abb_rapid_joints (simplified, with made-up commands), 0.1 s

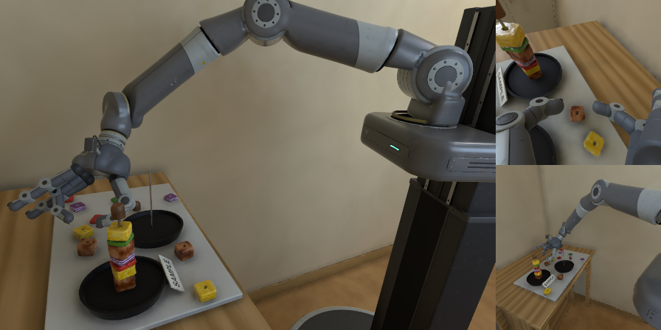R joints 13 71 9 60 27 67 -50, 797 90 89, 15 69 -70, 99 -15 7, 46, tips 0 -36 158, 30 125 157, 0 34 160, -30 125 157. Torso joints 831. Base. Camera 548 671 443, -13 -93 -35, -99 11 7
MoveAbsJ [12.9,70.9,8.9,59.9,27.1,67.2,-49.8], v10, fine, tool0;
g_MoveTo 45.9;
Set_thumb [0.0,-35.6,157.9];
Set_index [30.3,124.7,156.7];
Set_middle [0.0,33.5,160.0];
Set_ring [-30.3,124.7,156.7];
Set_torso [831.0];
Set_base [0.0,0.0,0.0];

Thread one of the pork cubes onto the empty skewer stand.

MoveAbsJ [12.8,74.9,8.6,55.5,25.9,68.6,-50.2], v200, fine, tool0;
g_MoveTo 46.1;
Set_thumb [0.0,-36.3,157.4];
Set_index [30.3,124.5,156.1];
Set_middle [0.0,34.2,160.1];
Set_ring [-30.3,124.5,156.1];
Set_base [0.2,0.0,0.0];
